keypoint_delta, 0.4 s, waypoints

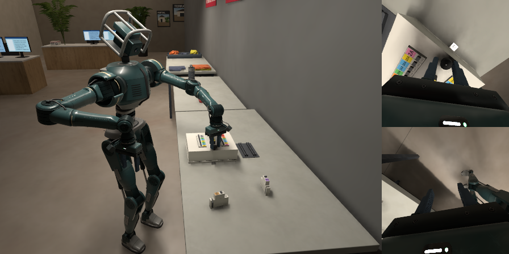R -269 607 892, -1 100 0, -91 -1 42, 58. L 133 655 1167, 0 100 -1, -85 0 -53, 35. Base. Camera 752, 0 42 91, 100 0 0

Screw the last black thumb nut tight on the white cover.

R500500500 L500499500517501508482501489 B500500500
